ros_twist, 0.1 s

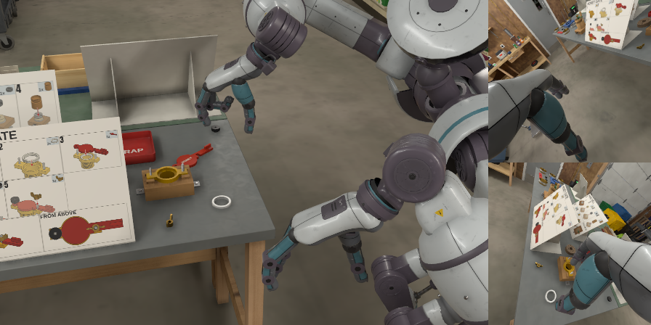R 634 15 274, 1 0 -100, 96 -28 1, 55, tips 22 3 153, 22 103 153, 8 54 93. L 479 496 265, 0 0 -100, -100 0 0, 119, tips 21 14 152, 30 -130 154, 6 -130 154. Base. Camera 606 1170 925, -1 -83 -55, -100 1 0

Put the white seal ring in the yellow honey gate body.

right_twist: {linear: {x: -0.018, y: -0.019, z: -0.117}, angular: {x: -0.02, y: -0.05, z: -0.39}}
right_gripper: {position: 0.044}
right_thumb: {thumb_x: 0.000, thumb_y: 0.029, thumb_z: -0.009}
right_index: {index_x: 0.012, index_y: -0.033, index_z: -0.051}
right_middle: {middle_x: 0.000, middle_y: 0.000, middle_z: 0.000}
left_twist: {linear: {x: 0.000, y: 0.000, z: 0.000}, angular: {x: 0.00, y: 0.00, z: 0.00}}
left_gripper: {position: 0.119}
left_thumb: {thumb_x: 0.000, thumb_y: 0.000, thumb_z: 0.000}
left_index: {index_x: 0.000, index_y: 0.000, index_z: 0.000}
left_middle: {middle_x: 0.000, middle_y: 0.000, middle_z: 0.000}
cmd_vel: {linear: {x: 0.000, y: 0.000}, angular: {z: 0.00}}
